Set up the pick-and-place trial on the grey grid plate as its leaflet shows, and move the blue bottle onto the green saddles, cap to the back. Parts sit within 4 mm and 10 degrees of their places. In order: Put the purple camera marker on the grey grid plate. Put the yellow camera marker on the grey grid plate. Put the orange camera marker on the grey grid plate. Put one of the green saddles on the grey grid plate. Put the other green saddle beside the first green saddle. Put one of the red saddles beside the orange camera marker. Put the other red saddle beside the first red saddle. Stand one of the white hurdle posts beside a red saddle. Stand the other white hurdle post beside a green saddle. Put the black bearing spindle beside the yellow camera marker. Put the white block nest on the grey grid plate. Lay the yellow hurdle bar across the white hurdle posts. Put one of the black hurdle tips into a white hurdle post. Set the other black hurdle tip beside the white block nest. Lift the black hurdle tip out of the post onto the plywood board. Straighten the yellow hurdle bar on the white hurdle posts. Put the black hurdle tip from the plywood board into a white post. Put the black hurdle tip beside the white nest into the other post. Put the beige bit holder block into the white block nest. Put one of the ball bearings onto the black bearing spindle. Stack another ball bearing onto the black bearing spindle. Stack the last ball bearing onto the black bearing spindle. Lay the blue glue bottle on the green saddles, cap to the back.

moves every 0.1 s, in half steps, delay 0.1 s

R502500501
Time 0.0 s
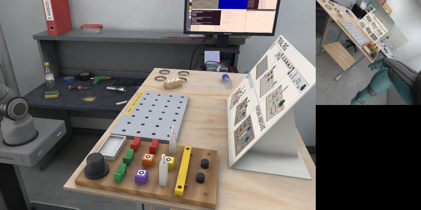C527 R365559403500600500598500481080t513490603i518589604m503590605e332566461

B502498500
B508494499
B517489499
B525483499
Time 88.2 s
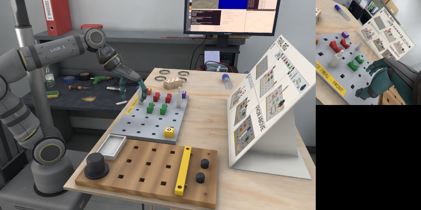C527 R478588440502600499598498479052t513507605i518571606m504572606e386562408

R469506349e443544456
R467506349e450546454
R467504349e456546455
R469506349e463544460
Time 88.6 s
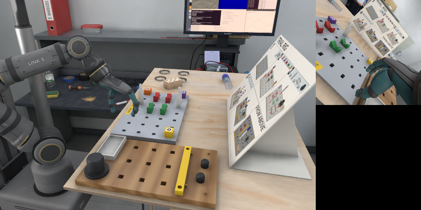C527 R473589416501600500598499478052t513506605i518571606m504572606e377569400

R469506349e469542467
R469508349499502502500e473538473
R468508351e479534473
R469512356e484530476
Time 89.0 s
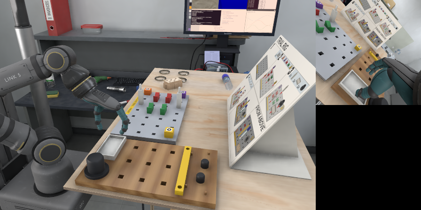C527 R468590393501600501598499478052t513506605i518571606m504572606e371576394

R471518365e488526477
R479528393e488524482
R486538431e488520488
R495536465
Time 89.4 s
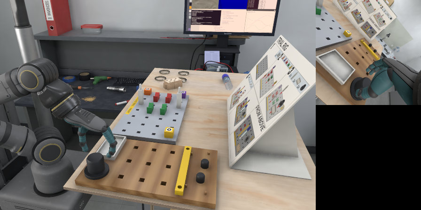C527 R463593373501600501598500478052t513506605i518571606m504572606e368581391

R499524487
R502512496
hold
hold
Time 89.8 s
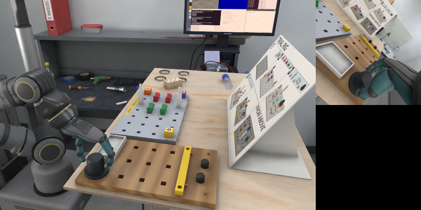C527 R462597370500600500597500478052t513506605i518571606m504572606e367582390

hold
hold
hold
hold
R504500502
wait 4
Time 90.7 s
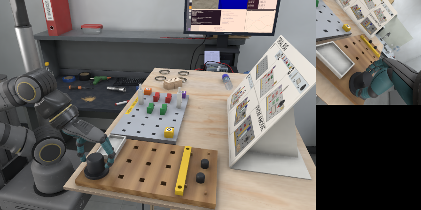C527 R463597371500600500597500478052t513506605i518571606m504572606e367582390

R503502499t500504500i500496500m500495500
hold
Rt500504500m500495500
Rt500504500i500495500m500494500
Rt500504500i500494500m500494500
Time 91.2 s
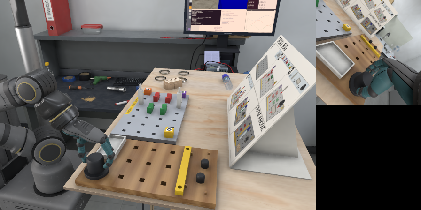C527 R463597371500600500597500478044t513510605i518567606m504567606e367582390

Rt500504500m500494500
Rt500504500i500493500m500494500
Rt500501499i500497499m500499499
Rt500508499i500495499m500498499
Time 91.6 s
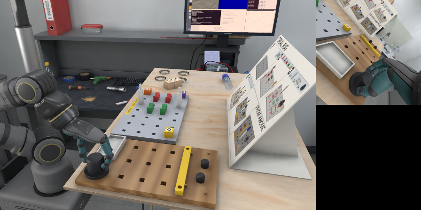C527 R463597371500600500597500478037t513512605i518562606m504561606e367582390

R501496498t501515498i499492498m500497498
R503476499t501519497i499490498m500495499
R505450504
R516422522i500488497m500493498
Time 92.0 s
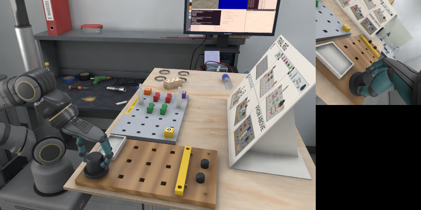C527 R463596371500600500597500477035t513514605i518561605m503562605e367582390

R531408544e549454508
R553424575e554450512
R570452600e556450518
R580484617e553452523
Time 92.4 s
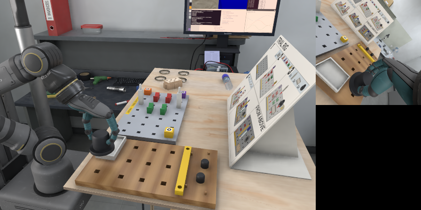C527 R468583378500600500597500477035t512513605i518561605m503561605e373576391

R585504626e553454528
R587518627e556456531
R587524627e558456536
R585530626e563456540
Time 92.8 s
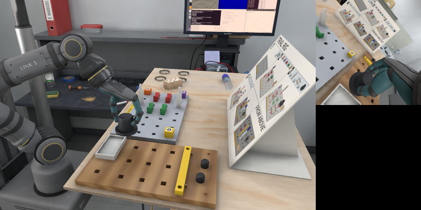C527 R481583397500600500597500477035t512513605i518561605m503561605e382568395

R583532625e567458546
R580534617e566464548
R572538605
R554540578
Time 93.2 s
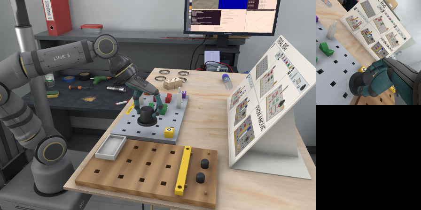C527 R494588416500600500597500477035t512513605i518561605m503561605e392562402

R533540549
R516530522
R508516508t502518497
hold
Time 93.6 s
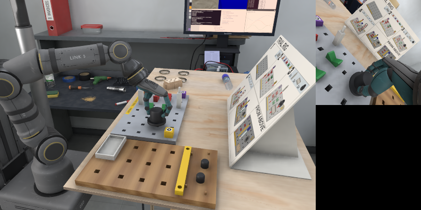C527 R499594425500600500597500477035t512513605i518561605m503561605e398559407

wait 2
R501500498
R503500499504500502500
R503502497507500503500
R503506497
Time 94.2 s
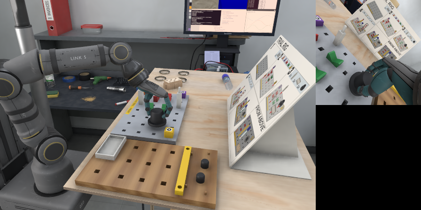C527 R500595425500600501597500477035t513513605i518561605m503561605e398559407

R503510497
R501512498
R501512498
R501514498
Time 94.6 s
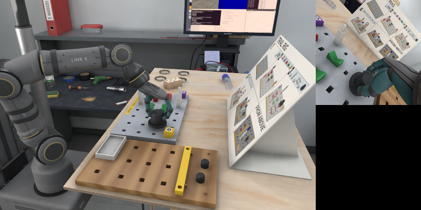C527 R500596425499600503597502477035t513513605i518561605m503561605e399559407

R501514498
R501510498
hold
hold
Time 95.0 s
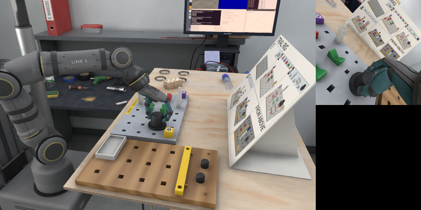C527 R500598425499600503597502477035t513513605i518561605m503561605e398559407

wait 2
Rt502514497i499491498m500496499
Rt501505500i500497500m500499500
Rt500499500i500501500m500501500
R501498498t500499500i500501500
Rt500498500i500502500m500502500
R501494498t500498500i500502500m500503500
R498472495t500495500i500507500m500507500
R488448486t500491500i500512500m500512500
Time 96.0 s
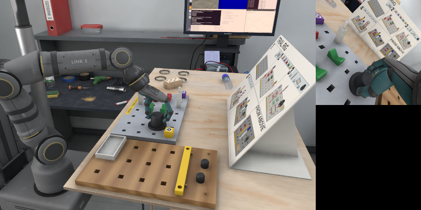C527 R500598425499600503597502477040t513510605i519563605m503563605e398559407

R461442459498500499500t500491500i499513500m500512500
R431450429t500494500e442526453
R408472406e418542438
R395490396497500501500e407554438
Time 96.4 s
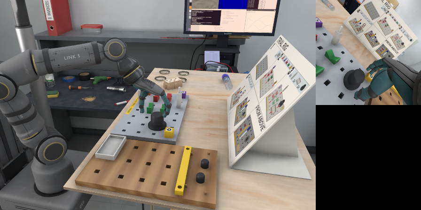C527 R495590420499600503597501477061t513502605i518576606m503575605e395560404

R392506392e401566446
R393520395496500500500e402572455
R407542407
R425560426
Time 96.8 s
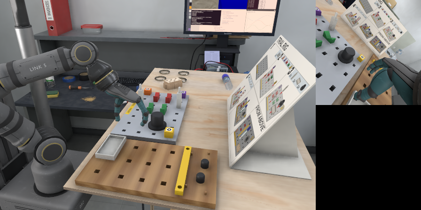C527 R478590404500600502597500477063t513501605i518577605m503577605e379570395

R453568453
R476562474
R491542490
hold
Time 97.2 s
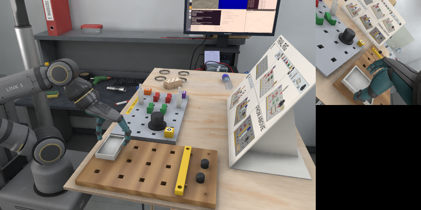C527 R468599394500600501597500477063t513501605i518577605m503577605e369579393

hold
hold
hold
R503504499t500501500i500498500m500497500
Rt500504500i500496500m500495500
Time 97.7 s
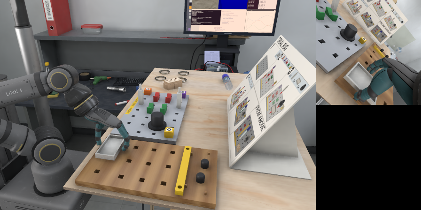C527 R468602394500600500597500477063t513501605i518577605m503577605e368579393

R503504499i500496500
Ri500496500m500495500
Rt500503500i500496500m500495500
Rt500503500i500496500m500495500
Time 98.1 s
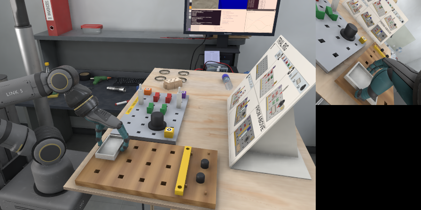C527 R468602394500600500597500477056t513504605i518573605m503572605e368579393

Rt500503500i500495500m500495500
Rt500499500i500495500m501500500
Ri500495500m500501500
R501496498t500502500i500499500m500499500
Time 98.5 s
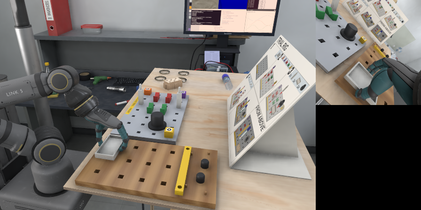C527 R468602394500600500597500477051t513505605i518568605m503568605e368579393

R501478498t500510500i500496500m500496500
R503456503t501517499i500492499m500494499e512492497
R507434525t501518499i500490499m500494499e524480500
R513424551t501518498i500489498m500493498
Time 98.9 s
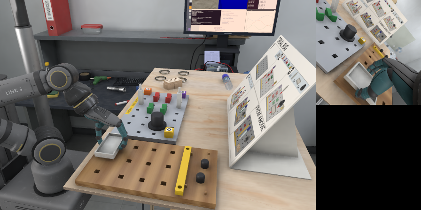C527 R468600394500600500597500477049t513506605i518568606m503568606e368579393

R520442585m500492498
R526470611
R529500628m500493499e535462526
R531520631e535464526
